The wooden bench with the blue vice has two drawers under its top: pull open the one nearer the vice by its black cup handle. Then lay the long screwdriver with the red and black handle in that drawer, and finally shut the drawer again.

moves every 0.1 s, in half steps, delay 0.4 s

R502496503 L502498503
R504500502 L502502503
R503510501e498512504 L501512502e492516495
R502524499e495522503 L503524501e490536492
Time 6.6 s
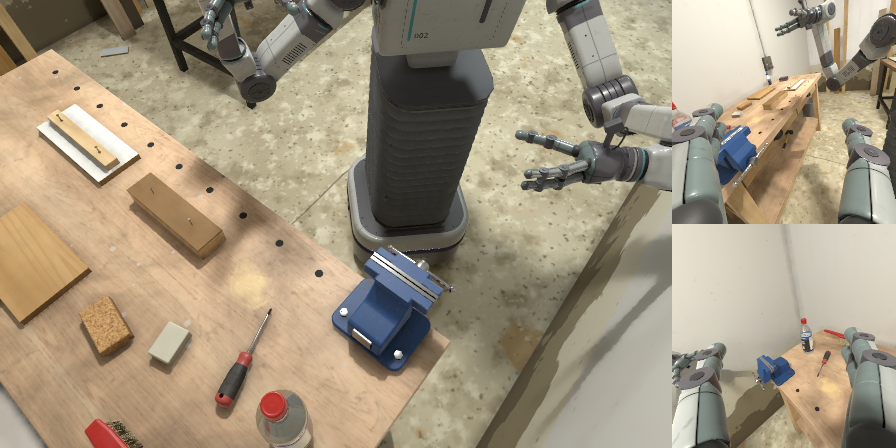C557 R472605417524507403404518478126t500425646i512574647m488574647e451692493 L592648378403508521522527594126t500575645i512426647m488426647e672683451

R501536497e492534498 L502538499e493552490
R502542499500500500500e494542494 L503542498501500502500e498558489
R504548499e499550496 L502550499e499564491
R504548502500500500500e501552494 L502550503500500500500e499564491
R502548503e502550492 L502548503e499564491
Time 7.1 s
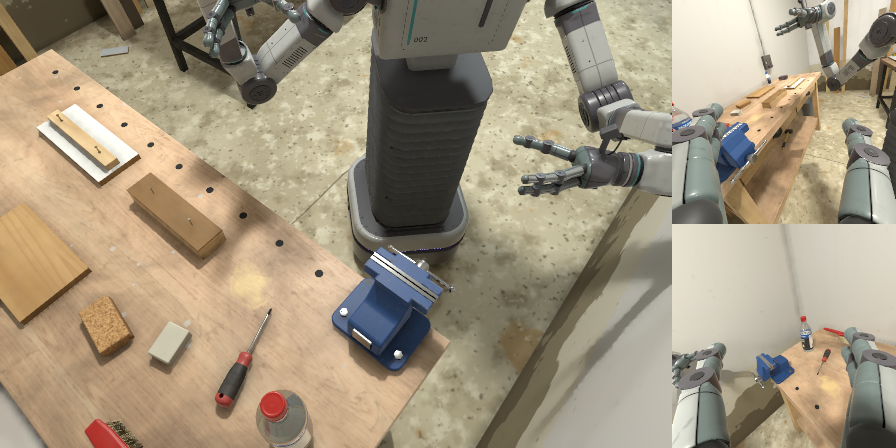C557 R472610416524507403404518478126t500425646i512574647m488574647e451695494 L592653378403508521522526594126t500575645i512426647m488426647e671687451

R502542503e497546488 L502542503500500500500e501560487
R501540502e493544486 L501540502e503560486
R501540502e492542484 L503540501e503560486
R503540501501500502500e492542484 L503540501e503560486
R504538502e493542486 L502540503e503560486
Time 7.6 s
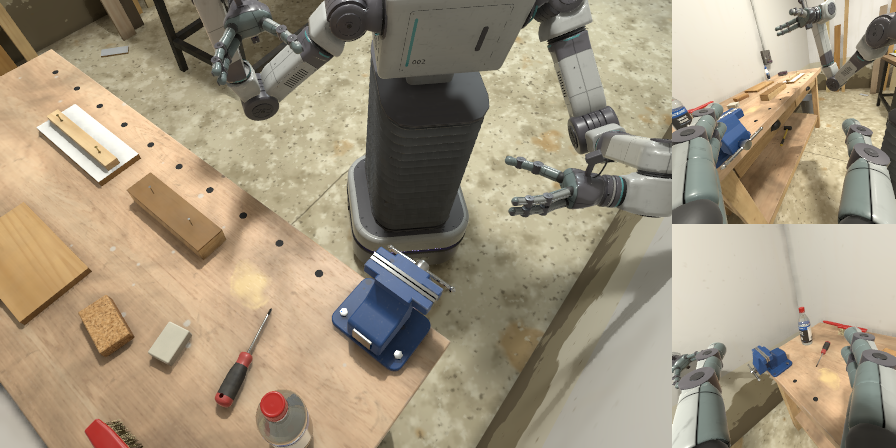C557 R473624416524508403404518478126t500425646i512574647m488574647e452708492 L592667377403507521522526594126t500575645i512426647m488426647e671705449

R502538503e495544484 L502540503e503560486
R502538503e495544484 L502538503e503560486
R502538503e493544483 L502538503e503558483
R502534503e491540482 L502534503e505556482
R502534503e491540482 L502534503e505558482
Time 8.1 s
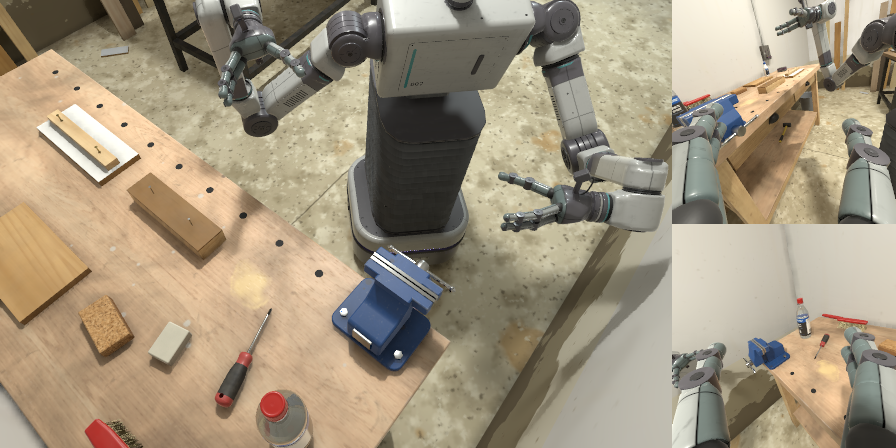C557 R473636415524509403404518478126t500425646i512574647m488574647e450721488 L592680377403507521522525594126t500575645i512426647m488426647e672721445

R501534504e490542480 L501534504e504558481
R502532506e490540480 L501534504e504558481
R502532506e490542478 L501532504e506558480
R503528508497500499500e486536475 L503526505498500501500e506556477
R503516508e482526476 L503514505e506548472
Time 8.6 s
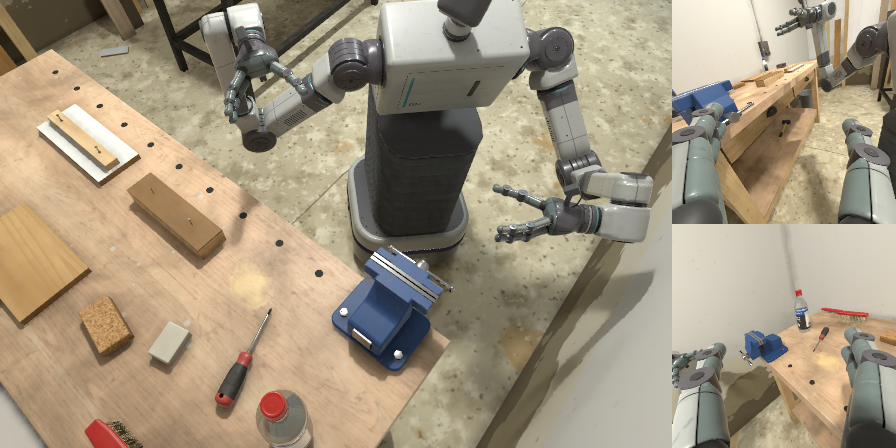C557 R473647415524509403404518478126t500425646i512574647m488574647e448732484 L592690377403507521522525594126t500575645i512426647m488426647e674738442

R503506508e486514483 L502504506e504528481
R503496508 L502494506498500501500
hold
hold
R502502499500500500500
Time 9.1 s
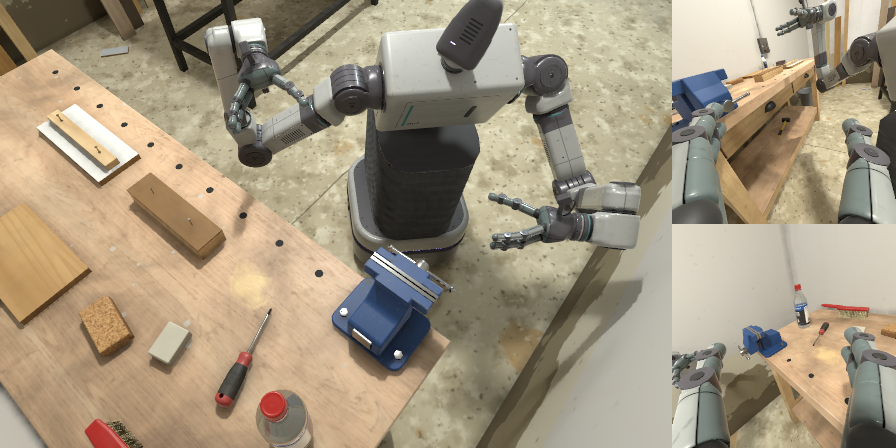C557 R472654416524508403404518478126t500425646i512574647m488574647e445741477 L592698377403507521522526594126t500575645i512426647m488426647e676752436

hold
L501500502 E500493
E500471
E500442
E500420
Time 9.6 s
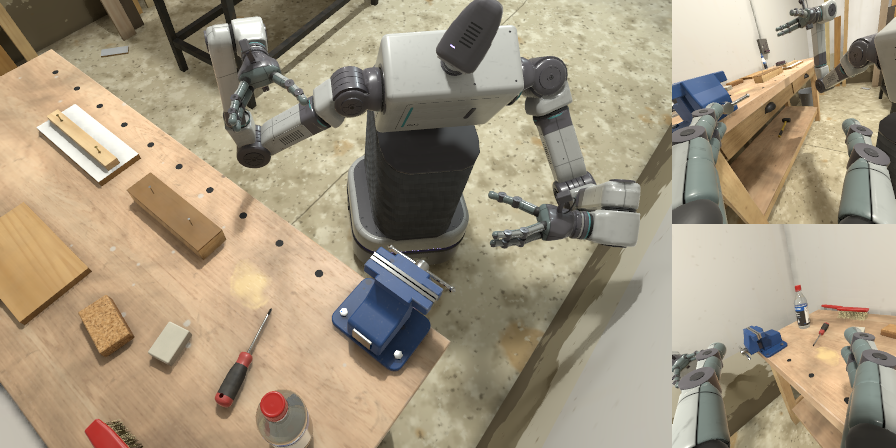C557 R472654417524507403404518478126t500425646i512574647m488574647e444741476 L592697378402507521522527594126t500575645i512426647m488426647e676753436

E500418
E500439
hold
hold
hold
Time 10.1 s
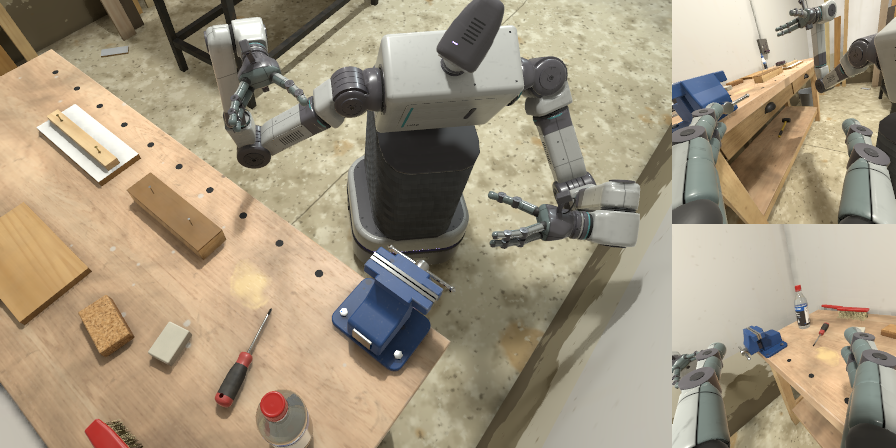C557 R472654417524507403404518478126t500425646i512574647m488574647e444741476 L592697378402507521522527594126t500575645i512426647m488426647e676753436

hold
hold
hold
hold
hold
hold
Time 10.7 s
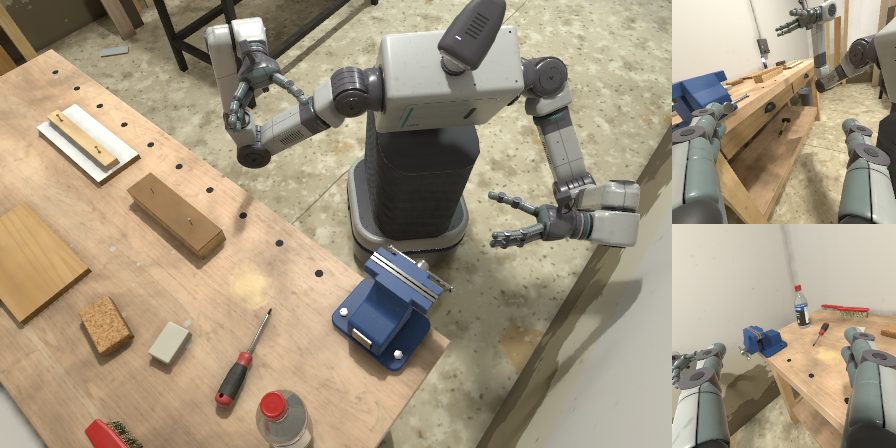C557 R472654417524507403404518478126t500425646i512574647m488574647e444741476 L592697378402507521522527594126t500575645i512426647m488426647e676753436

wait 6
L497500502t500499500i500501500m500501500
L493500504t500493500i500507500m500507500
Lt500488500i500512500m500512500
Lt500489500i500511500m500511500
Lt500491500i500511500m500511500
Lt500493500i500511500m500511500
L501498502t500495500i500511500m500511500
Lt500495500i500511500m500511500
L502498503t500493499i500511496m500511496
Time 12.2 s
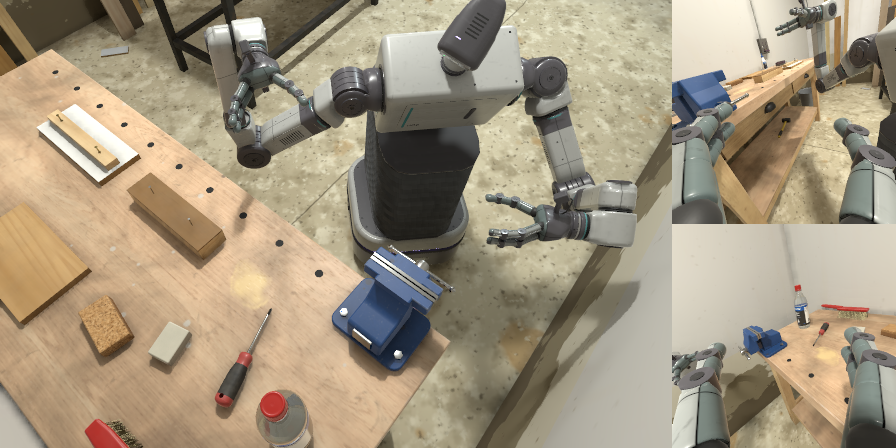C557 R472654417524507403404518478126t500425646i512574647m488574647e444741476 L591697378402507521522527594110t500564646i512437647m488437647e676754436

L502496503t500492499i500511492m500511492
Lt500492500i500512487m500512487
Lt500491497i500512488m500512488
Lt500491494i500509492m500509492
Lt500491490i500503496m500503496
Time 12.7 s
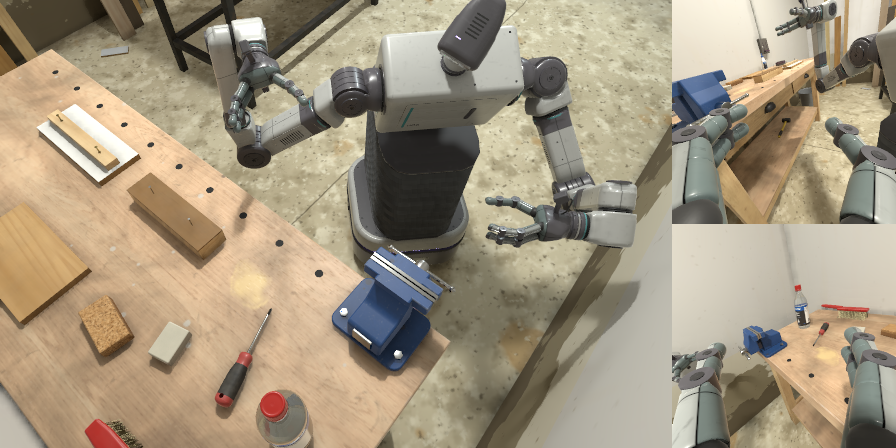C557 R472654417524507403404518478126t500425646i512574647m488574647e444741476 L591698378402507521522527594083t500554646i512454646m488454646e676754436

Lt500489487i500502499m500502499
Lt500489490
L495494503501502502500t500495500i500503499m500503499
L480488506506502506500t500506505i500501500m500501500e493498493
L465480509510502508500t500502500e492496491
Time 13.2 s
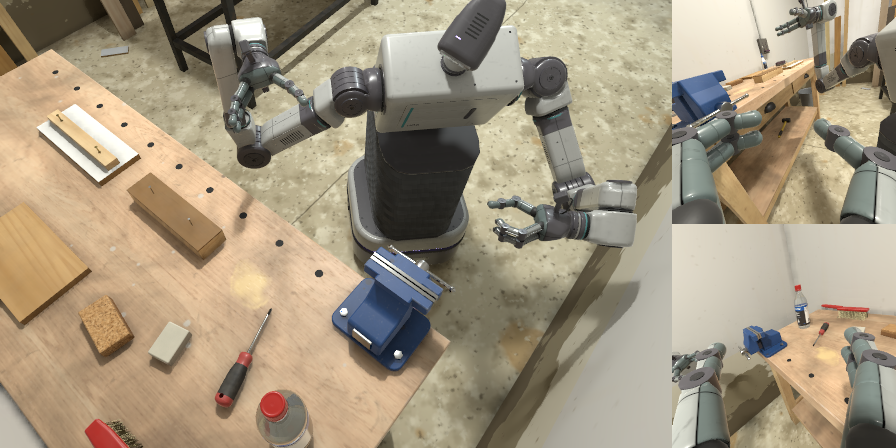C557 R472654417524507403404518478126t500425646i512574647m488574647e444741476 L591697378402507521522527594052t500540640i512471631m488471631e676754436

L450476511517502511500t500498495e488496489
L437470513522504515500t500495495e482494488
L424466516525504517500e478494485
L413462521531506518500e475492483
L407462525538506518500t500499500e471494481
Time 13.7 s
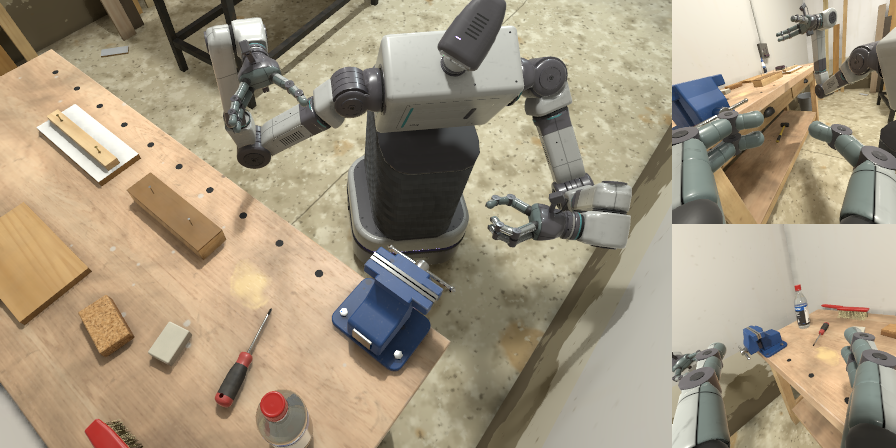C557 R472654417524507403404518478126t500425646i512574647m488574647e444741476 L587695379403503522523524595045t500534634i512472631m488472631e675753435

L400464527543506518500e468492480
L393468530547508517500e465490480
R502496503 L389472532553508515500e464488481
L388484533556506513500e462488482
L390498533559504509500e463488484
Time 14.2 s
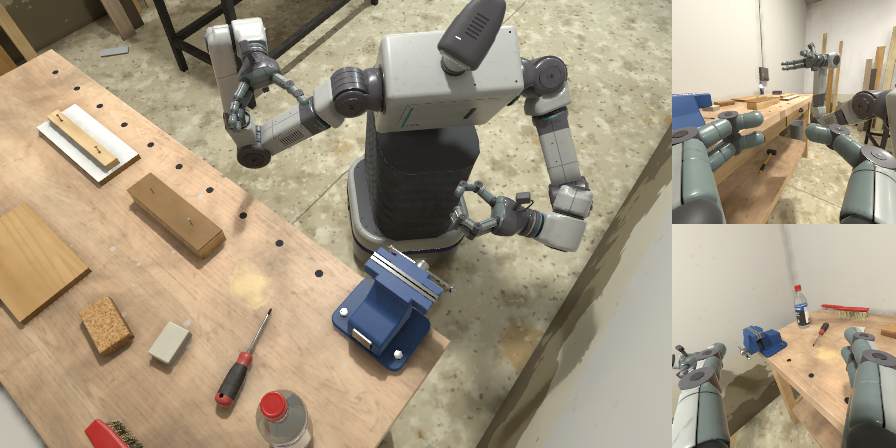C557 R472654417524507403404518478126t500425646i512574647m488574647e444741476 L565686382405482525525503597040t500530629i512472631m488472631e670751430

L392510532560504504500e462488482
L390526533562502500500e460486483
L398542533561500498500e463484484
L408558534559498495500
L416574533557494492500
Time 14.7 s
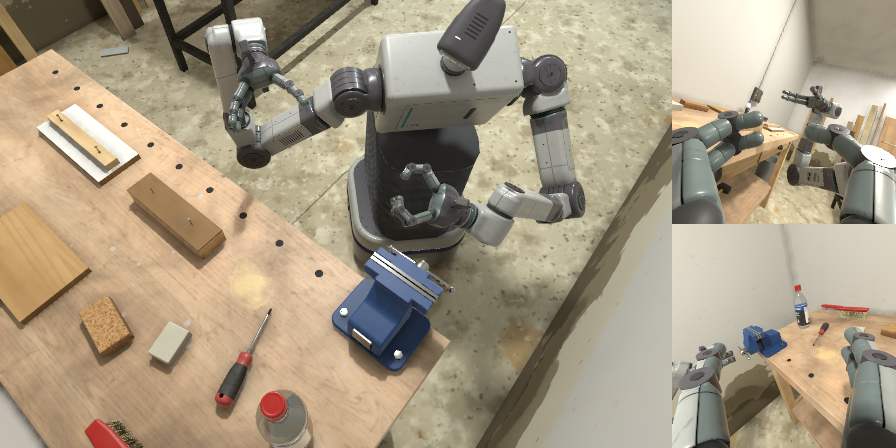C557 R472654417524507403404518478126t500425646i512574647m488574647e444741476 L535681388411458517534462586040t500529630i512472631m488472631e661748424

L427584531553492489500
L439594531551490486500e468480488
L454596525545488485500e474476486
L466596525538486485500e475478488
L475596521533486485500e476482489
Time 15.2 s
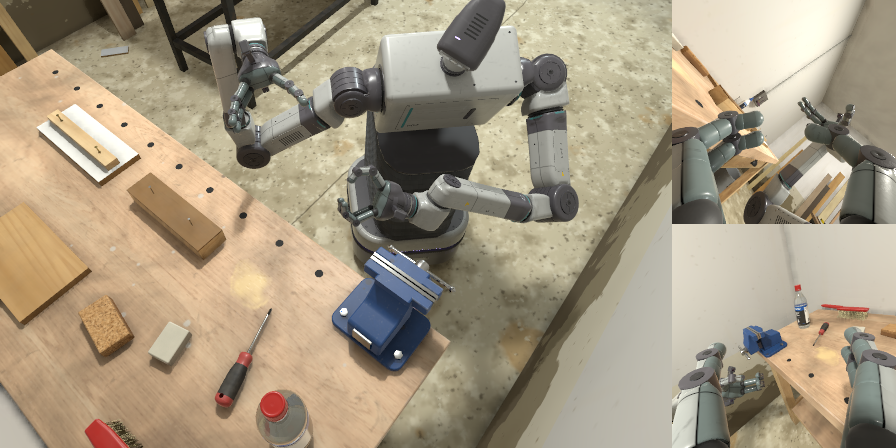C557 R472654417524507403404518478126t500425646i512574647m488574647e444741476 L508694395411455492534423553040t500529630i512472631m488472631e651744420

L488588518527486487500e477484491
L495578515523486487500e481484493
L500566512518486488500e484488494
L504550509513490491500e488490496
L504538507510492493500e491492497
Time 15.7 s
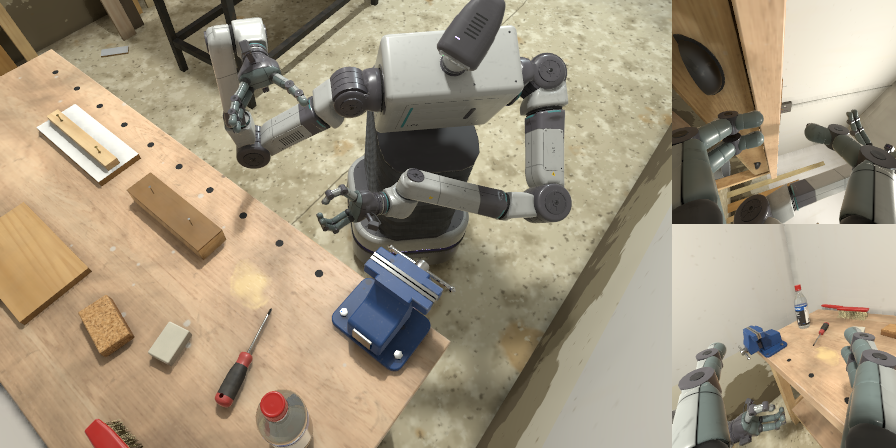C557 R472654417524507403404518478126t500425646i512574647m488574647e444741476 L495721400410473467521404521040t500529630i512472631m488472631e644740417

L505520504e492494498
L502508503
hold
hold
hold
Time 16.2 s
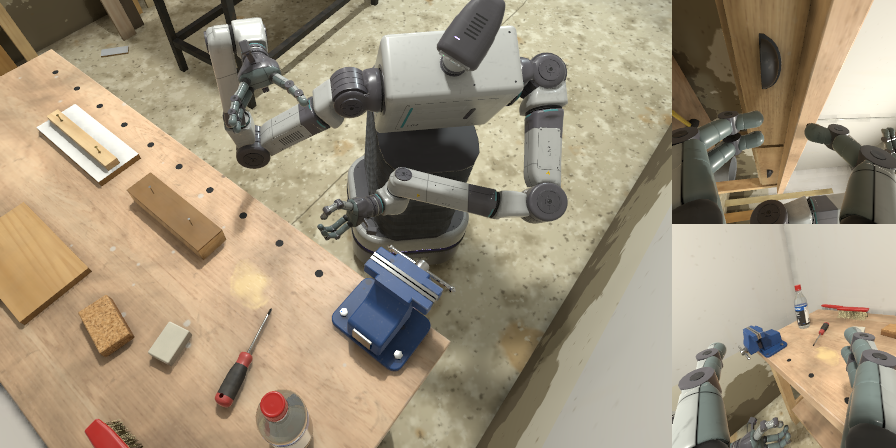C557 R472654417524507403404518478126t500425646i512574647m488574647e444741476 L495739402412487454512401507040t500529630i512472631m488472631e640737415

hold
hold
L501494502
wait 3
L488496486499498503500
L473498470499498506500
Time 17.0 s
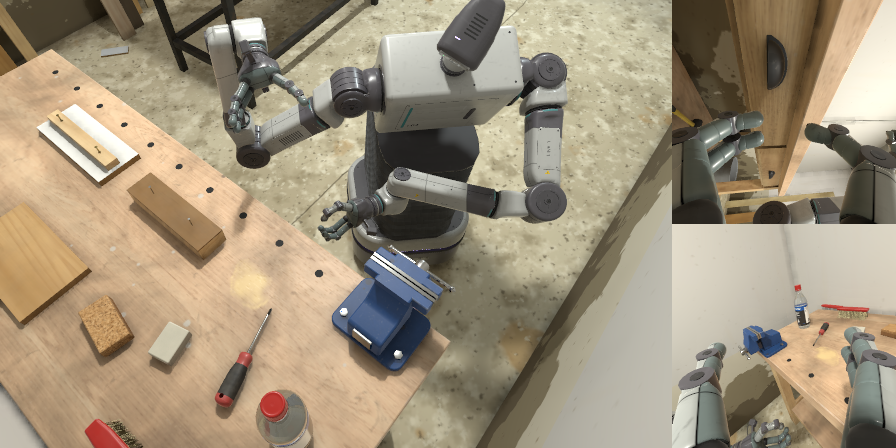C557 R472654417524507403404518478126t500425646i512574647m488574647e444741476 L495740402412488454511401506040t500529630i512472631m488472631e640737415

L454498451495500508500
L445498441495500510500e447516521
L441498438495500510500e440518525
L443496439495500510500e438518529
L452498448497500507500
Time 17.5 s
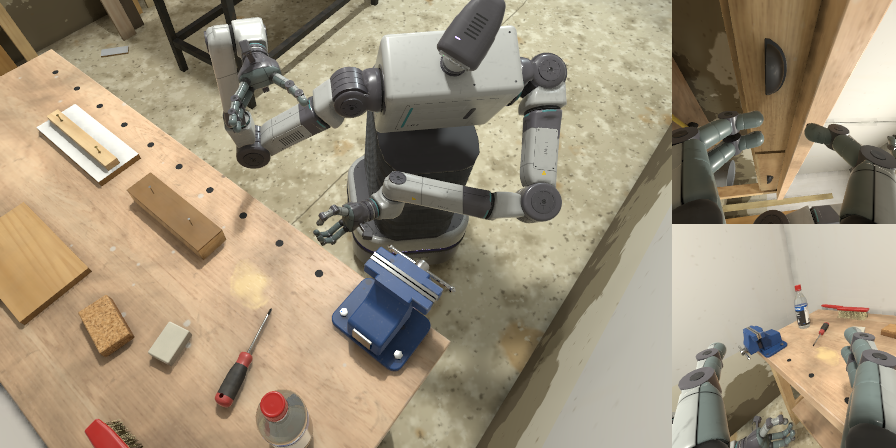C557 R472654417524507403404518478126t500425646i512574647m488574647e444741476 L491740398413485453513401507040t500529630i512472631m488472631e638738416

L460496457
L471496471
L480496477
L490496488
hold
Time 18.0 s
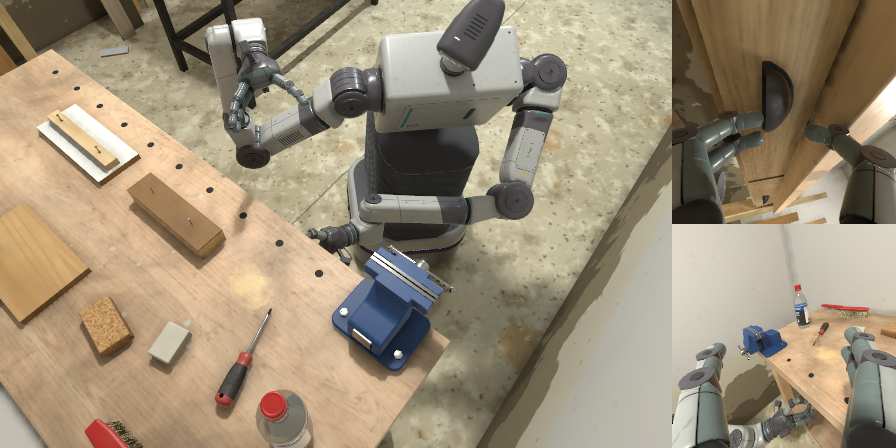C557 R472654417524507403404518478126t500425646i512574647m488574647e444741476 L476740381414476454521403511040t500529630i512472631m488472631e622742422

L501494497498500501500t500494500i500504501m500506500
Lt500489500i500510501m500511500
Lt500494500i500511501m500512500
Lt500503499i500511501m500512500
Lt500501498i500498500m500499499
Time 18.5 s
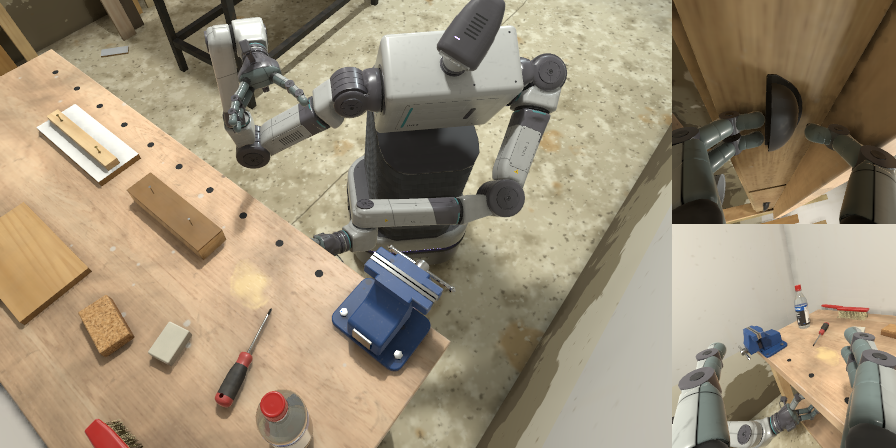C557 R473654417524507403404518478126t500425646i512574647m488574647e444741476 L473740377414477454521403511039t500529630i512474629m488472631e616741424

Lt500497497i500497499m500498498
Lt500492496i500498498m500500497
Li500500499
Lt500490497i500505500m500506499
hold
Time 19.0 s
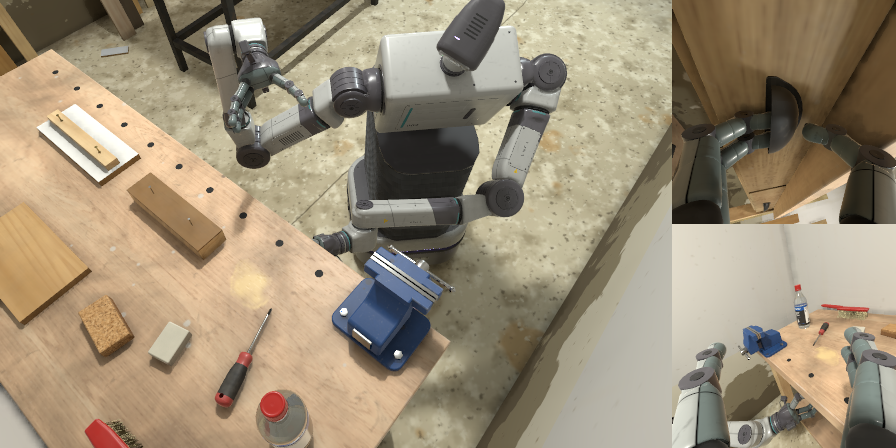C557 R472654417524507403404518478126t500425646i512574647m488574647e444741476 L472740376414476454521403511025t500527630i512485629m488484630e616741424

Lt500491497i500504500m500505499
Lt500491497i500504499m500505498
Lt500491497
R501500490503500501500t500505500i500495500m500495500 Lm500504499
R497506471507504500500t500511500i500489500m500489500 Li500502500m500503499
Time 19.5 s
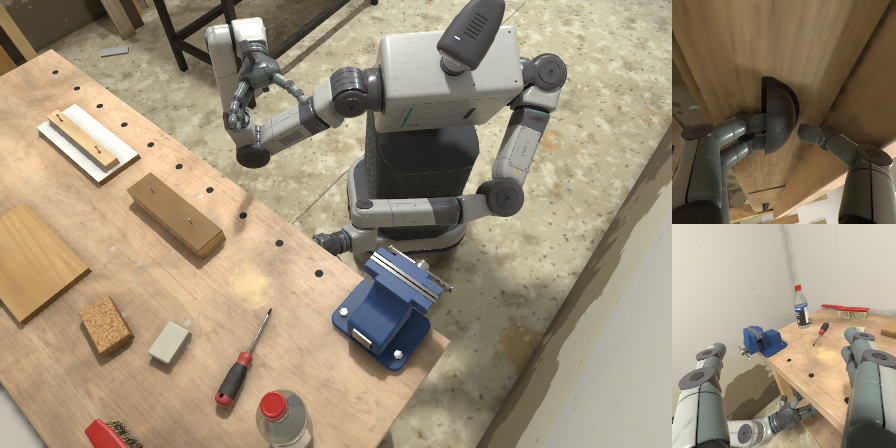C557 R472654417524507403404518478126t500425646i512574647m488574647e444741476 L472739376414476454521403511018t500522629i512487628m488487629e616741424

R493514445514508500500t500511500i500489500m500489500
R490520423520510501500t500510499i500490499m500490499
R488524408524512501500t500507500i500489500m500489500 L511500510t500491495
R488526401526514500500t500506500i500489500m500489500 L519500518
R488526401526514500500t500506500i500488500m500488500 L532502534e532508494
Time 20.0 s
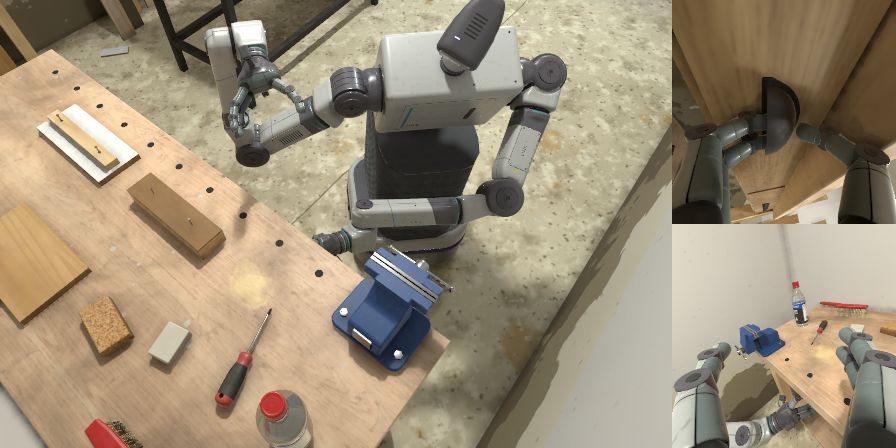C557 R472656412522511403404519480115t500433646i512565647m488565647e443740477 L472739376414476454521403511015t500521630i512489628m488489629e616741424

R488526398526516500500t500506500i500489500m500489500 L549502554e550512489
R488524398526516500500t500507500i500489500m500489500 L565504574t500489495i500505499m500511494e566520488
R489524399524514501500t500508500i500495500m500495500 L577506588t500493498i500504499m500512492e576522488
R488526398525514502500t500509500i500495500m500495500 L580506589t500496500i500501500m500509494e575518494
R484528396527516501500t500509500i500496500m500496500 L577506586e573518498
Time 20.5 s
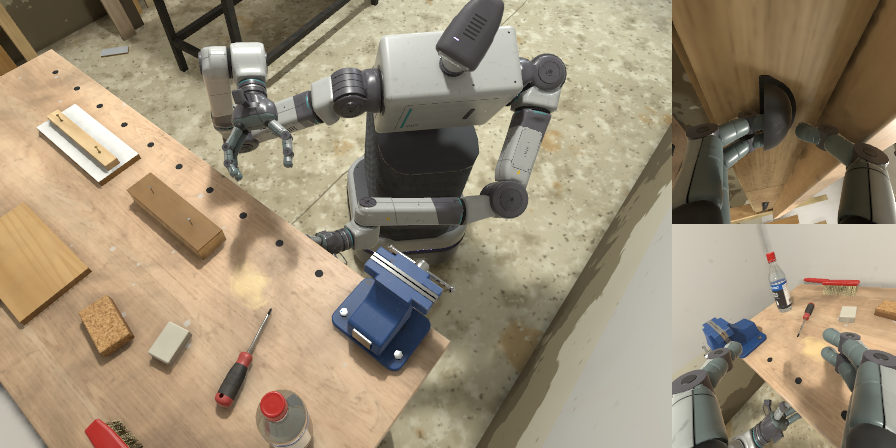C557 R469664386511534407402521496087t500445646i512548647m488548647e436727478 L475739379415476453521403512015t500518629i512489629m488483635e619741422

R485526397526516500500t500504500i500499500m500499500 L576506584e568516501
R486528394526514500500t500507499i500491499m500491499 L577506586e567516504
R487526396526514500500t500501500i500499500m500499500 L579506587e564516511
R485526397524514501500t500505500i500496500m500496500 L577506588e564518513
R486524399524514501500t500501500i500502500m500502500 L577506588e560516516
